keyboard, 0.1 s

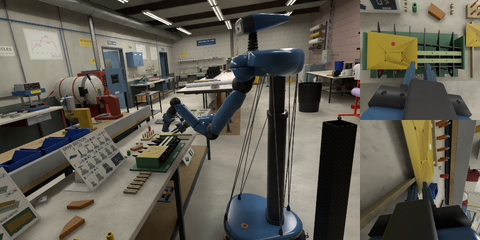R -121 630 1990, -83 50 24, -48 -87 14, 16. L -149 444 1488, -42 88 20, 43 0 91, 26. Base. Camera 1434, -2 25 97, 100 9 0

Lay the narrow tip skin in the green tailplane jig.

R> a1 x16
